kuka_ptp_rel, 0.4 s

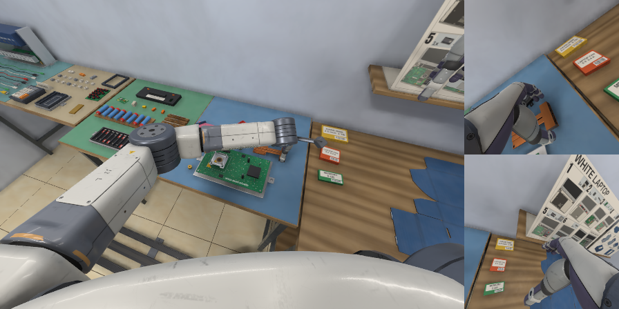R joints 136 82 -100 120 -106 115 -103, 410 -450 366, 0 0 -100, 62 -79 0, 96, tips 15 -12 123, 21 106 124, 4 106 125, -13 107 122, -28 104 102. L joints 71 -10 -92 75 39 -66 69, 505 -247 37, -4 -9 -100, -90 44 -1, 74, tips 15 -2 124, 24 -91 125, 6 -91 125, -10 -40 66, -21 -39 59. Torso joints 681. Base. Head -5 54. Camera 123 -6 563, 59 -5 -81, -9 -100 0

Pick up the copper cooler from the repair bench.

L: PTP_REL {A1 -1.29, A2 -0.12, A3 -0.66, A4 -0.97, A5 -1.15, A6 1.10, A7 0.11}
L: GRIP(73.8)
